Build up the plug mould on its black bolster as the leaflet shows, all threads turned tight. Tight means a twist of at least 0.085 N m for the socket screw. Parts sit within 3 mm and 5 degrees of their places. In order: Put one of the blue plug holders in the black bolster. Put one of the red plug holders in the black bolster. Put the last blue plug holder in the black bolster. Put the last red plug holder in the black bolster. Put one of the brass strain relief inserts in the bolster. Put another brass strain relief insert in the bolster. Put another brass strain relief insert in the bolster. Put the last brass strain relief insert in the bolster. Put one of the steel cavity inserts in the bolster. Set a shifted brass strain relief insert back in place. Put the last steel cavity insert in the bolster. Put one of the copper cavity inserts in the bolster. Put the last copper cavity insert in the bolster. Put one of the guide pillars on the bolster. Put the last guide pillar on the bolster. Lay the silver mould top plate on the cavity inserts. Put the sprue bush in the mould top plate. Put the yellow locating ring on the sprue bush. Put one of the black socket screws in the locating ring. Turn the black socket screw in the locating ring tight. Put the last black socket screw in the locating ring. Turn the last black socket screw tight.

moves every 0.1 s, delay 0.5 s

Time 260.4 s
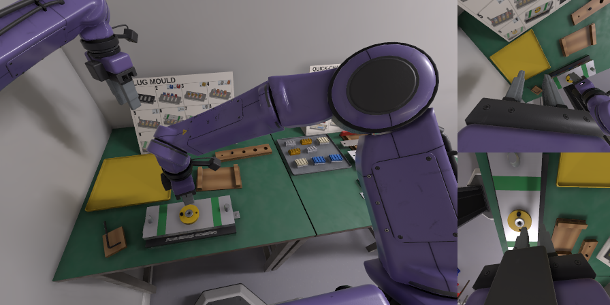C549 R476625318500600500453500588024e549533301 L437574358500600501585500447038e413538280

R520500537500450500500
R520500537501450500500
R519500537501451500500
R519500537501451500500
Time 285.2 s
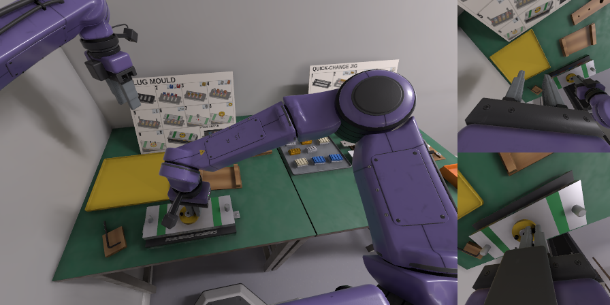C549 R480632307500600500594500467009e557543308 L437573358500600501585500447038e413538280

R501500500500575500500
R501500500500575500500
R501500500500575500500
R501500500500575499500
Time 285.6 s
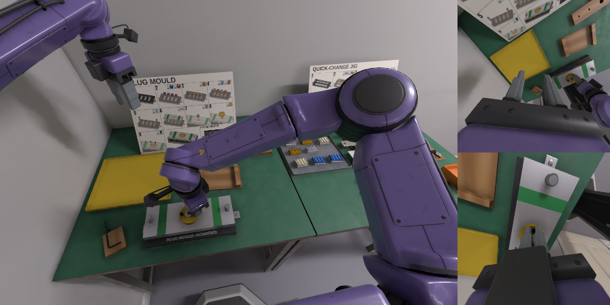C549 R480632307500600500540500408009e557543308 L437573358500600500585500447038e413538280

R501500499500575500500e497494497
R501500499500575500500
R501500499500575500500
R501500499499574500500
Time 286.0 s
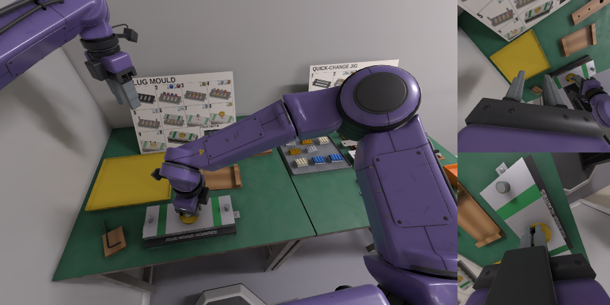C549 R480632308500600500459500409009e556541307 L437573358500600501585500447038e413538280

R501500499499574500500e496494496
R501500499499575500500
R501500499500575500500
R500500499500575500500
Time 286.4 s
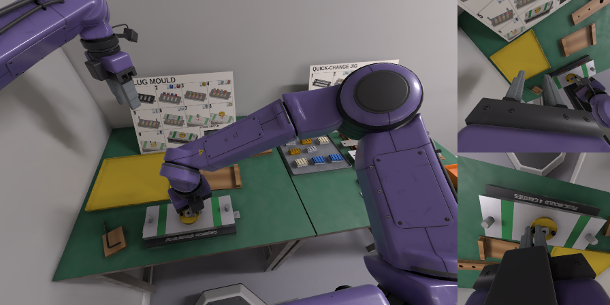C549 R480632307500600501405500469009e555540306 L437573358500600500585500447038e413538280

R500500499500575500500
R500500499499575500500e495492493
R500500499499562500500
R500500499500540500500
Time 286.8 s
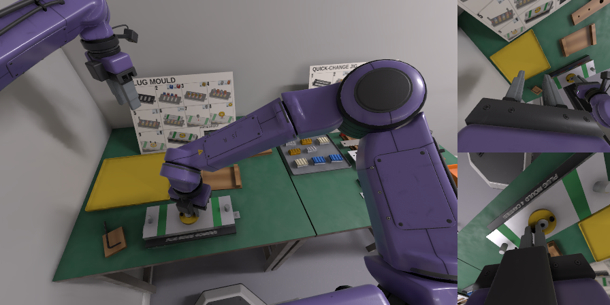C549 R480632307500600500418500557009e554538305 L437574358500600500585500447038e413538280

R500500500500519500500
hold
hold
hold
